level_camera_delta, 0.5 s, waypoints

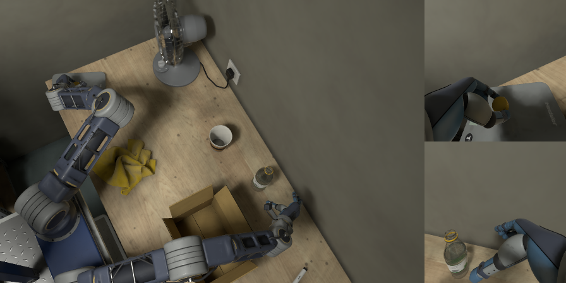R 364 1364 320, -20 75 64, 95 0 30, 81, tips 12 -9 104, 17 87 105, 3 88 105, -11 87 102. L -416 1531 812, 35 90 27, 62 0 -78, 16, tips 13 -19 104, 13 -57 106, 5 -38 53, -8 -37 47. Camera 2505, 9 93 36, 100 -9 0

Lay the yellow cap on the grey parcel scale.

R500500500t501500500i500500500m500500500r500500500 L495510503500499500485t501483495i502518494m500500500r500500500
